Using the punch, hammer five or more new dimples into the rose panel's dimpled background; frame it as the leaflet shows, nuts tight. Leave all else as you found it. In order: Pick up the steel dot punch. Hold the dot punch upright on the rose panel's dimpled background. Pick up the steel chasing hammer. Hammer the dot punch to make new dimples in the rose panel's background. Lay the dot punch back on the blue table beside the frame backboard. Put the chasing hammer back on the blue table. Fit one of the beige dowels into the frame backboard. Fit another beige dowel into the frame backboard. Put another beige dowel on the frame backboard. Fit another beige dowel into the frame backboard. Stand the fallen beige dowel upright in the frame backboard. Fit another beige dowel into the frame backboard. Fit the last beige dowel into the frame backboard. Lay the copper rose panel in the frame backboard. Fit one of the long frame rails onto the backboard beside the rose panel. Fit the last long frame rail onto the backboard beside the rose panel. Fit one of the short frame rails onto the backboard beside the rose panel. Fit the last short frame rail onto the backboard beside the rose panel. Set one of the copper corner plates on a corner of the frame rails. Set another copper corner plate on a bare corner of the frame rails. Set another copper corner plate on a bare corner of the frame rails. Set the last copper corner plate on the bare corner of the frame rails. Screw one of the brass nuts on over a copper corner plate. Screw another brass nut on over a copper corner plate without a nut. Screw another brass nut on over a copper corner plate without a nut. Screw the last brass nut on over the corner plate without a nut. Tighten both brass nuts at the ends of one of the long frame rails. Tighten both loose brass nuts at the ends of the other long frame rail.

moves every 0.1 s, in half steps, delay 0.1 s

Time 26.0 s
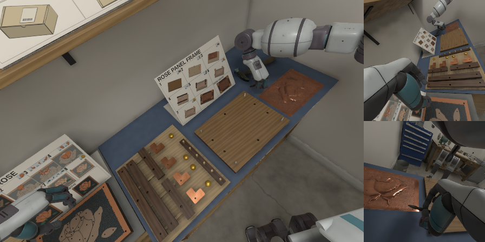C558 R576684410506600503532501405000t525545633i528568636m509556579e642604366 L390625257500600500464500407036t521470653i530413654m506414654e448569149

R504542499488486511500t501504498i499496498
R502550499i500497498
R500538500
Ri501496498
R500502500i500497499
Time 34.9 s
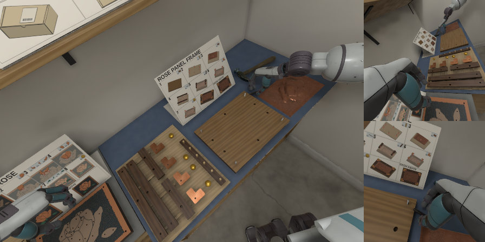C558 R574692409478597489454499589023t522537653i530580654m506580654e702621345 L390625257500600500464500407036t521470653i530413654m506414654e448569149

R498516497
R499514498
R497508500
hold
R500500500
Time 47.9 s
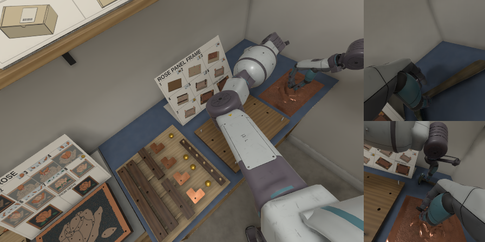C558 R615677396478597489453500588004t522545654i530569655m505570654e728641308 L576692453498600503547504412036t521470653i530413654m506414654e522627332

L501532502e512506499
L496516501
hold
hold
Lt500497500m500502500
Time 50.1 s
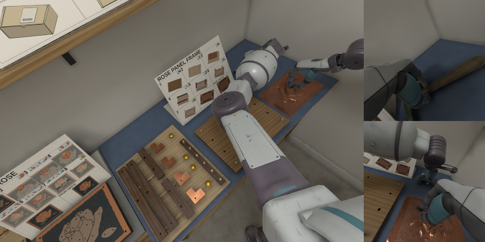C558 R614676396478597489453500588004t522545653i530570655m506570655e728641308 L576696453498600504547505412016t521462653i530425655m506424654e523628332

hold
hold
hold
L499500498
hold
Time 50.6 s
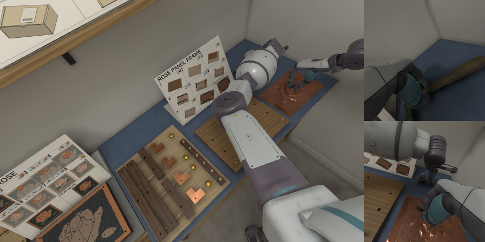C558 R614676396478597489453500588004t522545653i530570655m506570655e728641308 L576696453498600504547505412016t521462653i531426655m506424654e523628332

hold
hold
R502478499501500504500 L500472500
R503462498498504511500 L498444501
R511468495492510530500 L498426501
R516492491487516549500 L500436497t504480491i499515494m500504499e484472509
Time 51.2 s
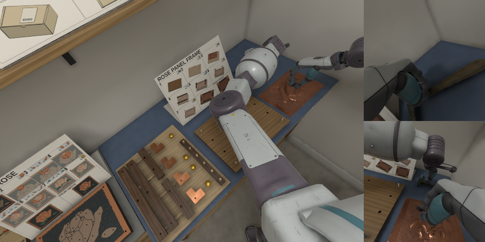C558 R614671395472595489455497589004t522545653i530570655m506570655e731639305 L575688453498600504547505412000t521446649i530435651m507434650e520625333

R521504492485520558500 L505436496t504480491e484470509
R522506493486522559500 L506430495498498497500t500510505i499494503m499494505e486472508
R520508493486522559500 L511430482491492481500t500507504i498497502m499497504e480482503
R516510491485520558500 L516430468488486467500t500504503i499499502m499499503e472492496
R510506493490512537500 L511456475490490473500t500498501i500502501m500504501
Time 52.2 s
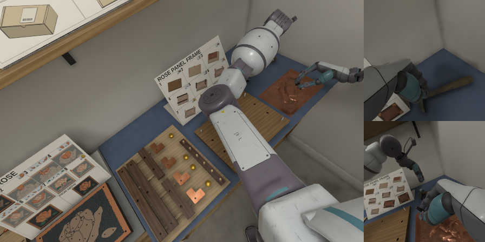C558 R618671393418556488480491598004t522545653i530570655m506570655e739645283 L579666447516599498552490415000t521447652i530435654m506437653e514620334

Lt502488495i499509496m500502499
L496506501501502502500t501494497i499504498m500498500
L491516501501502504500t501509500i500491500m500490501
L488522501502502506500t500522501i501480502m500485501
L487522502503504508500t500524501i500483501m500480501
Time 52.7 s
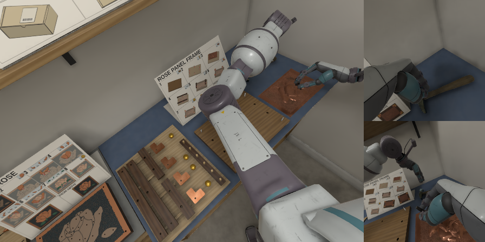C558 R618671392418556488480491598004t522545653i530570655m506570655e738645283 L578668447513599499552492415000t521450651i531431654m506432653e513621333

L487522502503504508500t500517501i500485500m500484501
L488522501502504506500i499494500m500491501
L488522501504504505500t500502501
L488524501504504505500i499499500
L487524502503504508500
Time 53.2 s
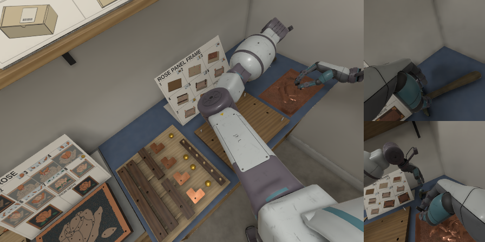C558 R618671392418556488480491598004t522545653i530570655m506570655e738645283 L574674448507600501549497413038t521472653i530413655m506414655e512623332

L487522502503502508500t500498500i500501499
L487520502502502506500
L486522501502504506500
L486522501503504508500
L488522501503504508500e493502498
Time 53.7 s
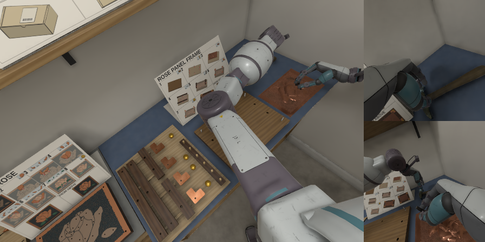C558 R618671392418556488480491598004t522545653i530570655m506570655e738645283 L570680448501600503546502411036t521470653i530414654m506414655e511625331

L493514500e494498499
hold
L500500500
hold
L501500502
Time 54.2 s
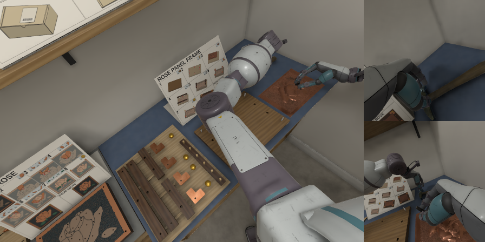C558 R618671392418556488480491598004t522545653i530570655m506570655e738645283 L569683449498600504544504411036t521470653i530414654m506414655e510625331

L520512510
L543530521
L543546521
L525554511
L507548502
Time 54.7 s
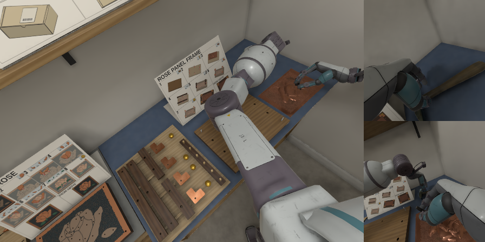C558 R618671392418556488480491598004t522545653i530570655m506570655e739645283 L576690452498600504544504410036t521470653i530414654m506414655e521628332

L499532498
L497514500
hold
hold
hold
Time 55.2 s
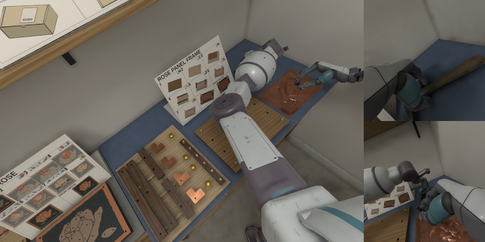C558 R618671392418556488480491598004t522545653i530570655m506570655e738645283 L576696452498600504544504411036t521470653i530414654m506414655e522630331

L500504500
L500506500
Le498496501
hold
hold
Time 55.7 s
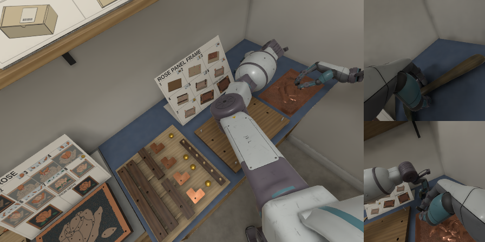C558 R618671392418556488480491598004t522545653i530570655m506570655e738645283 L576697452498600504544504411036t521470653i530414654m506414655e522629332

hold
hold
hold
L501498502
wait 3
L500502500
L500504500
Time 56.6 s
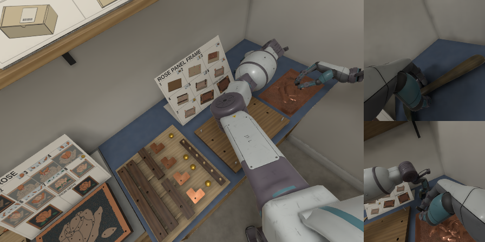C558 R618671392418556488480491598004t522545653i530570655m506570655e739645283 L576697453498600504544504411036t521470653i530414654m506414655e523629332

hold
hold
Lt501500500
hold
L500502500
L500504500
L500506500t501501500
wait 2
L500498500
L500494500t500499500m500502499
L498494501t500496500i500504500m500506499
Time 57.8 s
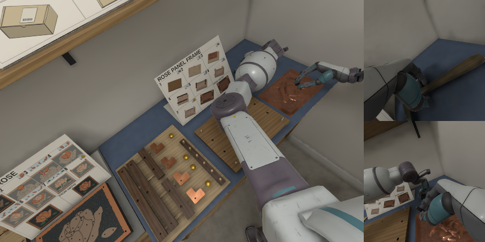C558 R618671392418556488480491598004t522545653i530570655m506570655e739645283 L576697452498600504544504410036t522470653i530414654m506414655e523629332

L498496501m500505500
L500498500t500496500m500504500
Lt500496500i500504500m500504500
Lm500505500
Lt500497500i500504500
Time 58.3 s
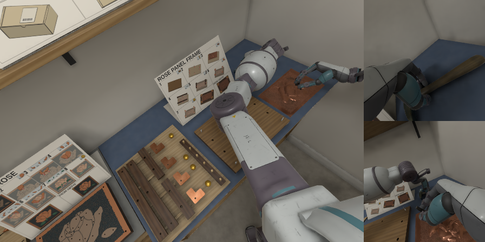C558 R618671392418556488480491598004t522545653i530570655m506570655e739645283 L576696453498600504544504411024t522464653i530419654m506421654e522629332

Lt499497500i500504500m500499500
Lt499501500i500504500
Lt499500500i500499500m500501500
Lt501487497i499507498m500506499
Lt503474492i499515495m500510497
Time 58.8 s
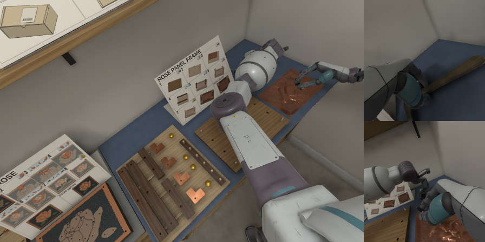C558 R618671392418556488480491598004t522545653i530570655m506570655e738645283 L576696453498600504544504411020t521462653i530422654m506422655e522629332

Lt504465486i499522491m501513494
Lt504467487
Lt504467487i500522492m501514495
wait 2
L500498500m500513494
L500492500
L500486500
L500478500
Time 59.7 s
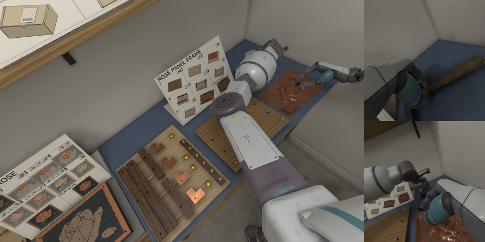C558 R618671392418556488480491598004t522545653i530570655m506570655e739645283 L576695453498600504544504411016t521461653i530424654m506424655e522629332

L502472499
L500470500500500500500
L500468500t503482492m500503500
L500462500t503481492i499514494m500503500e488480507
L500476500t500510505i500494503m500494505
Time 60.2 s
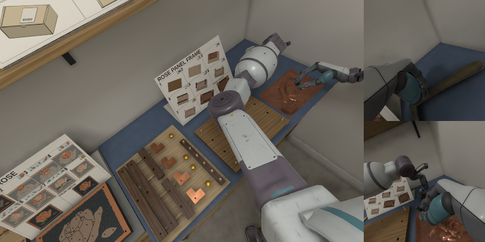C558 R618671392418556488480491598004t522545653i530570655m506570655e739645283 L576687452498600505545505411000t522445648i530433652m506435650e519625333

Lt500507505i500497503m500497504
Lt500505504m500499503
L500500500t500498502i501503501m500504501
Lt500497500i500505500
Lt500502500i500502500m500498500
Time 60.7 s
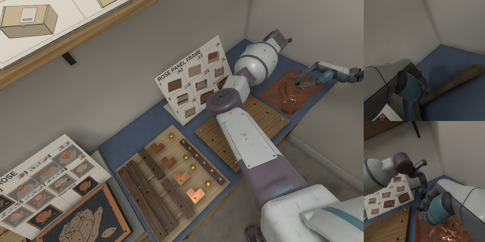C558 R618671392418556488480491598004t522545653i530570655m506570655e739645283 L576685452498600504544505411000t521450654i530431655m506434655e519625333

L500500500t500506500i500496500m500493500
Lt500509500i500491500m500490500
Lt500511500i500489500m500489500
Lt500512500i500489500m500489500
Lt500512500i500489500m500489500
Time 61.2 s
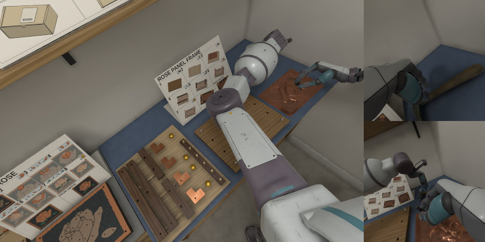C558 R618671392418556488480491598004t522545653i530570655m506570655e739645283 L576685453498600504545505411017t521460654i530423655m506423655e519625333

hold
hold
hold
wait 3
L500502500
L499516498
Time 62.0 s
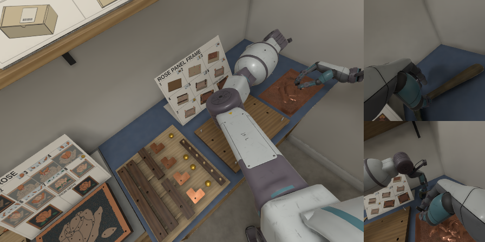C558 R618671392418556488480491598004t522545653i530570655m506570655e739645283 L576685453498600504545505411036t521470654i530414655m506414655e519625333

L496534498500498500500
L496544498
L497546500500498500500
L499538498
L500524500
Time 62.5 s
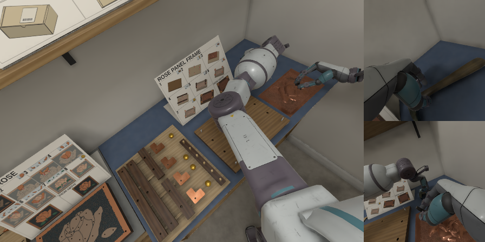C558 R618671392418556488480491598004t522545653i530570655m506570655e739645283 L575695452498600504546504411036t521470654i530414655m506414655e522629332

L500510500
hold
hold
hold
Lt500495500i500504500m500503500
Lt500493500i500506500m500505500
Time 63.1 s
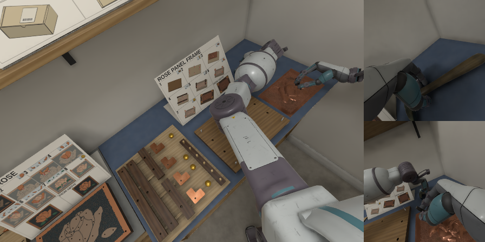C558 R618671392418556488480491598004t522545653i530570655m506570655e739645283 L575697452498600504546505411035t521470654i530414655m506414655e522630331

Lt500493500i500506500m500505500
Lt500494500i500506500m500505500
Lt500495500i500506500m500505500
Lt500500499i500506500m500505500
Lt501495499i500504499m500501500
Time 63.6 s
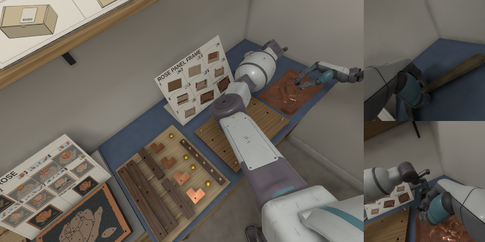C558 R618671392418556488480491598004t522545653i530570655m506570655e739645283 L575697452498600504546505411020t521462654i530422655m506421655e522630331

Lt502481494i500511496m500505497
Lt504467489i499518493m500508496
Lt504463485i499523491m500511495
hold
Lm501512495
hold
Li500524490
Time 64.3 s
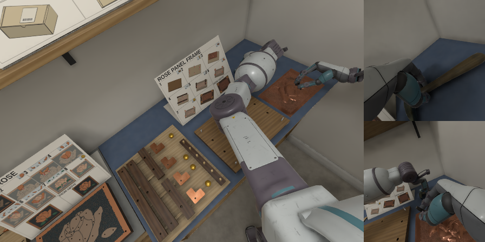C558 R618671392418556488480491598004t522545653i530570655m506570655e739645283 L575697452498600504546505411017t521460653i529424655m506422654e522630331

hold
L500498500
L500492500
L500486500
L500480500
L502476499e492486506
L502466499e492482506
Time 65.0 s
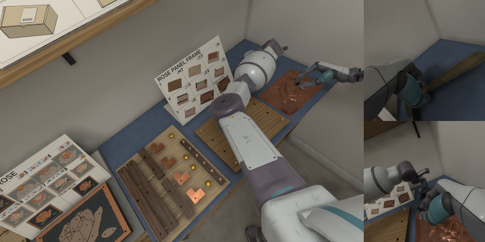C558 R618671393418556488480491598004t522545653i530570655m506570655e739645283 L575695452498600504546504411017t521460653i529424655m506422654e521629332

L500462500e492484506
L500458500e492484506
L500468497e494488505
L500480500e498490504
hold
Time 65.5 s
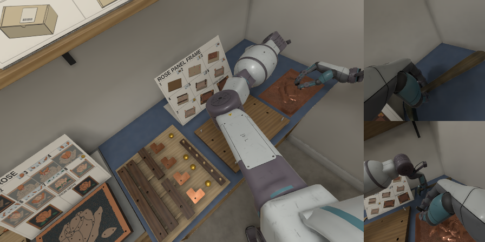C558 R618671393418556488480491598004t522545653i530570655m506570655e739645283 L575686452498600505546505411017t521460653i529424655m506422654e519625333

L500498500
hold
hold
hold
L500498497
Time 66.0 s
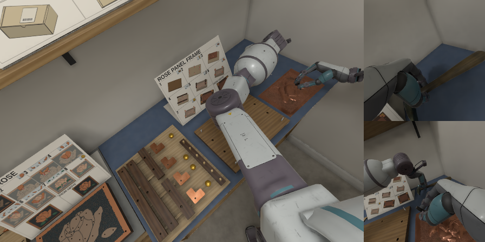C558 R618671392418556488480491598004t522545653i530570655m506570655e739645283 L575686452499600504546504411017t521460653i529424655m506422654e519625333

hold
hold
hold
R504506495494508522500 L499470498
R510514490489514543500 L500442497
R512520486488518551500 L505426494498498497500
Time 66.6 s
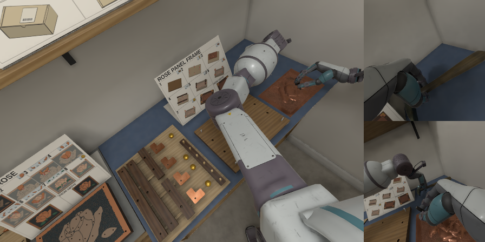C558 R618671392412547490484492598004t522545653i530570655m506570655e736651276 L575682452499600504546505411017t521460653i529424655m506422654e517624333

R511518487487520554500 L509428486495496489500e483474507
R511520487487520554500 L515434469488490474500e474488499
R509520489488518548500 L523438456484482457500e470506490
R504512492492512530500 L527444448478480449500e474516484
R500504497497504512500 L530450443474480447500e481524484
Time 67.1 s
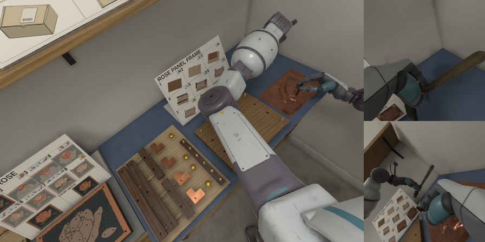C558 R620674390400503503503500600004t522545653i530570655m506570655e714676254 L580665444523597497553485416017t521460653i529424654m506422654e511623332

R500500500 L534454441472478448500e487528482
L536458441471478450500e491534481
L538458440469480451500e497536482
L536460437466482453500e499538481
L537458436466482453500e487526482
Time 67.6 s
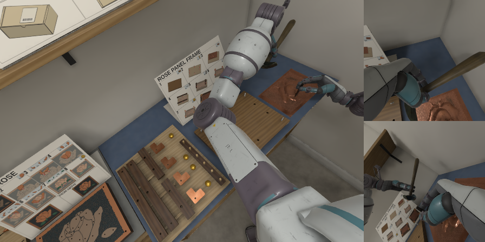C558 R620674390400500503503501600004t522545653i530570655m506570655e713677254 L592652428566573484550441437017t520460653i529424654m506422655e508633326

L540460436463482453500e483524480
L542464432461484454500e479522478
L545466430460486455500e484530475
L546464427457486455500e481532474
L549466425455488456500e492544469
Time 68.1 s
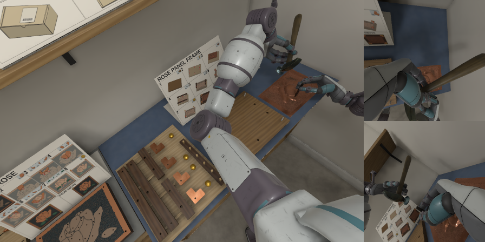C558 R620674390400501503503501600004t522545653i530570655m506570655e713677254 L604640409592532479525408468017t519459653i529424654m506421655e503640320

L552466422455490456500e510560463
L550468426458494459500t508466486i500523491m500514494e525564459
L533482454474498474500e520544473
L513490483490500490500e509516491
Le502502499
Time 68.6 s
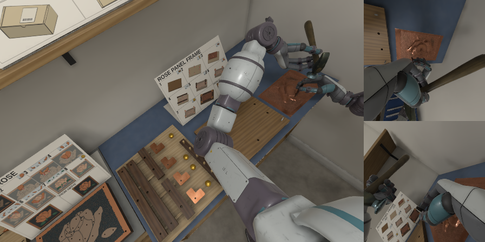C558 R620674389400500503503501600004t522545653i530570655m506570655e713677254 L616631393598496482496400499017t520459653i530424655m506421655e506652313

hold
hold
hold
R499498498 L502500499
L502500499
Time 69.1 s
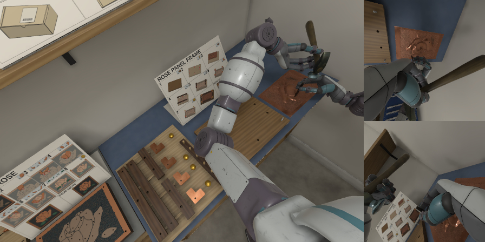C558 R620674389400500503503501600004t522545653i530570655m506570655e713677254 L615632393598495481495400500017t520459653i530424655m506421655e506652313

R499498498 L502500499
hold
hold
hold
R480510497 L479508515494500499500
R462518493498500501500 L457516529490500500500
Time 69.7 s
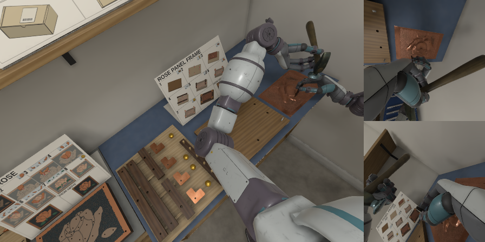C558 R620674389400501503503501600004t522545653i530570655m506570655e712677254 L615632393598495481495400500017t520459653i530424655m506421655e506652313

R455524493 L446520537488500501500t509466486
R454522494497500500500 L450516534490502503500e479472513
R455522493497500500500 L473510520e480476510
R460520492497500500500 L492500506498500501500
R472520493
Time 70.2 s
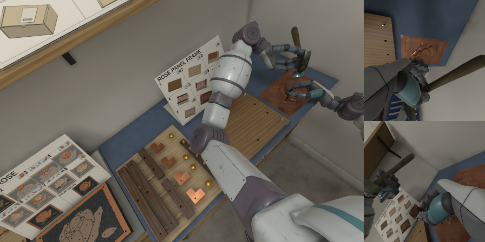C558 R607680388400500503503503600004t522545653i530570655m506570655e707681255 L604637401598495481496400508017t521459653i530424655m506421654e502647315

R488516497
R496510498
R500504500
hold
hold
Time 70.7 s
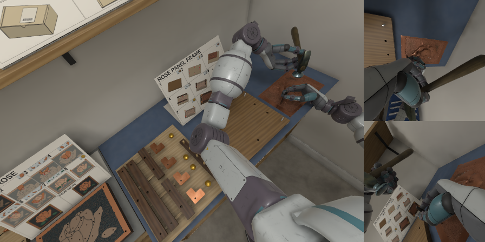C558 R605683387400500503503503600004t522545653i530570655m506570655e705682255 L605636401598495481496400508017t521459653i530424655m506421654e502647315

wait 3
L498496501
hold
hold
Rt501515495i499491497
hold
